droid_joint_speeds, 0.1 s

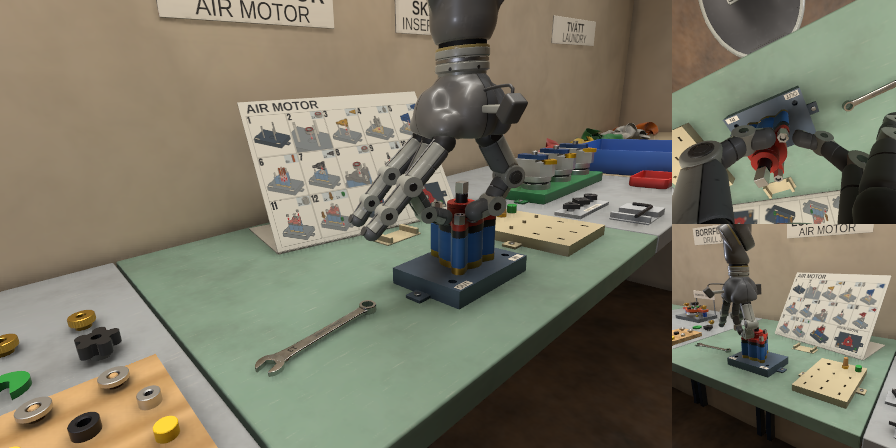R joints 27 45 29 128 -70 26 -14, 457 -1 97, 0 0 -100, 44 90 0, 20, tips 0 -23 158, 30 125 157, 0 21 160, -30 124 157. Torso joints 937. Base. Camera 160 424 250, 76 -58 -28, -62 -78 -7

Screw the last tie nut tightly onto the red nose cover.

[0.00, 0.00, 0.00, 0.00, 0.00, 0.00, 0.00, 0.87, 0.000, 0.000, 0.000, 0.000, 0.000, 0.000, 0.000, 0.000, 0.000, 0.000, 0.000, 0.000, 0.000, 0.000, 0.000, 0.00]
